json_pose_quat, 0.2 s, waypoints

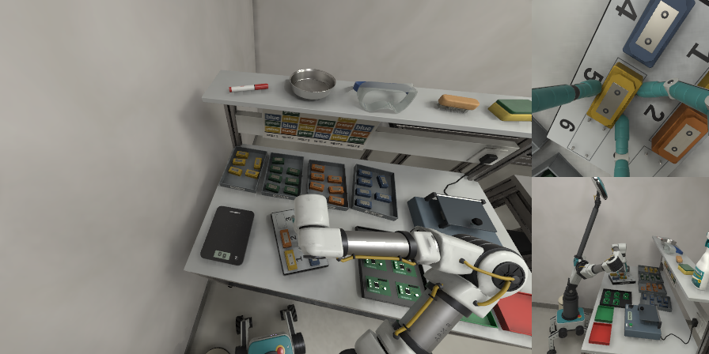R 492 -197 54, 9 -15 -98, 0 99 -15, 38, tips 0 -28 199, 20 13 199, -19 13 199. Base. Camera 312 -19 737, 56 -9 -82, -16 -99 0
{"arm": {"position": [0.492, -0.197, 0.054], "rotation": [0.044, -0.003, 0.996, -0.077], "gripper": 0.038, "thumb": [0.000, -0.028, 0.199], "index": [0.020, 0.013, 0.199], "middle": [-0.019, 0.013, 0.199]}, "base": [0.000, 0.000, 0.000]}

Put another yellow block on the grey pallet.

{"arm": {"position": [0.492, -0.196, 0.049], "gripper": 0.023, "thumb": [0.000, -0.021, 0.198], "index": [0.017, 0.008, 0.198], "middle": [-0.016, 0.009, 0.198]}}
